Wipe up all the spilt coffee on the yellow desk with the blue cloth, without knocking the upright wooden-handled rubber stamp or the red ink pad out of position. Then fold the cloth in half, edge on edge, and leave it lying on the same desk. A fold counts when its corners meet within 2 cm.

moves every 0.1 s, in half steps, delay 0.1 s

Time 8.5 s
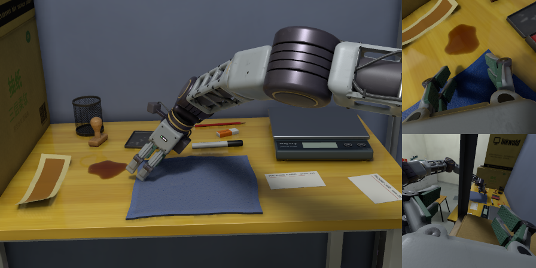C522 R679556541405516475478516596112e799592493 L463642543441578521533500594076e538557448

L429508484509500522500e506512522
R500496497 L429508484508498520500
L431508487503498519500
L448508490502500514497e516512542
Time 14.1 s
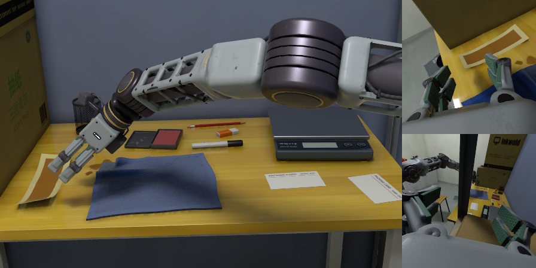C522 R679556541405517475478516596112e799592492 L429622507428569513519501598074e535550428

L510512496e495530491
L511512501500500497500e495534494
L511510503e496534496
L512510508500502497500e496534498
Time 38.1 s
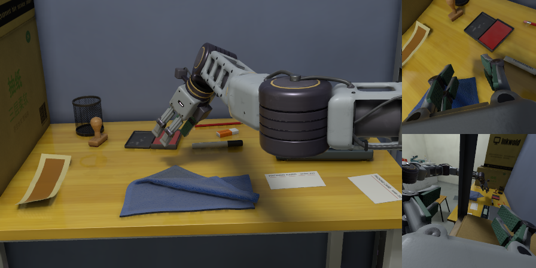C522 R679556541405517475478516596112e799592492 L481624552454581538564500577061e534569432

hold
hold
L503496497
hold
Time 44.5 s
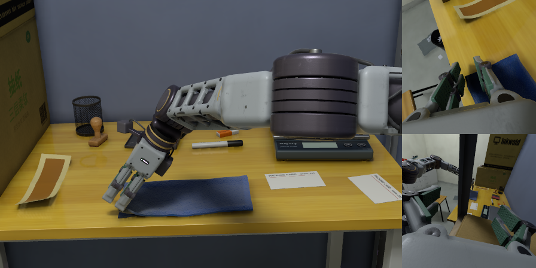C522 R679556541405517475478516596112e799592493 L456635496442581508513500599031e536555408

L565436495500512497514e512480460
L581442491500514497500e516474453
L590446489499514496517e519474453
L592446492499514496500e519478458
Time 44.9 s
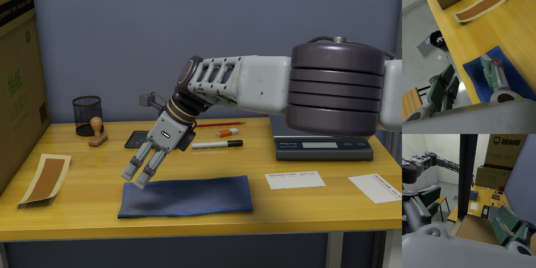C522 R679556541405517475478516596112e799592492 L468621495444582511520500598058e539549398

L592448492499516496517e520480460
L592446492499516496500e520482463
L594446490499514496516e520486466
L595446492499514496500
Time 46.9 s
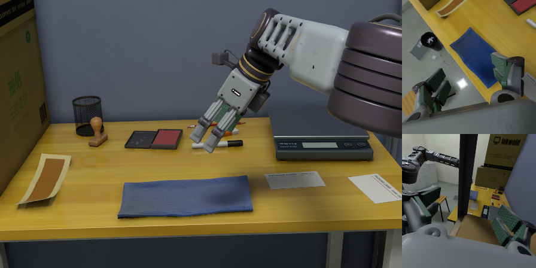C522 R679556541405517475478516596112e799592493 L505601493451585521540500592095e548541381

hold
hold
hold
hold
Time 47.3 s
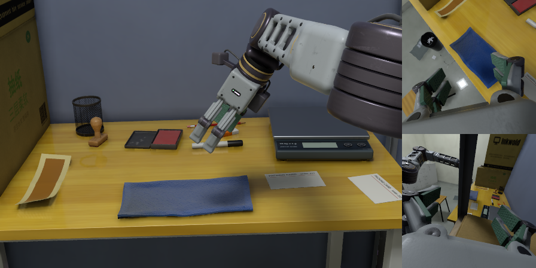C522 R679556541405517475478516596112e799592493 L505601493451585521540500592095e548541381

done
